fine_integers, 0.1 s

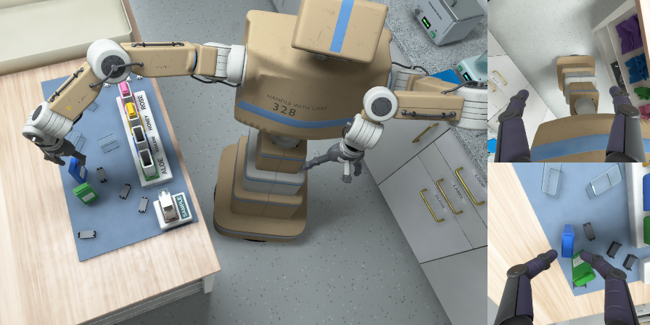R 284 -706 151, 0 0 -100, -7 100 0, 35, tips 0 -26 146, 0 26 147. L 271 85 310, 0 0 -100, 0 -100 0, 126, tips 0 75 146, 0 -74 147. Base. Camera 703 -227 1269, -40 5 -91, -9 99 10
28379,-70572,15149,-1126,31389,41,3545,0,-2621,14612,0,2584,14660,27066,8500,31044,-31395,-7,38,12610,0,7455,14602,0,-7400,14657,0,0,0

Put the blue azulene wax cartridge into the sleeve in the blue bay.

28028,-70715,13444,-990,31404,60,2730,0,-2121,14512,0,1884,14560,27064,8489,31042,-31393,-7,32,12610,0,7455,14602,0,-7400,14657,14,4,0
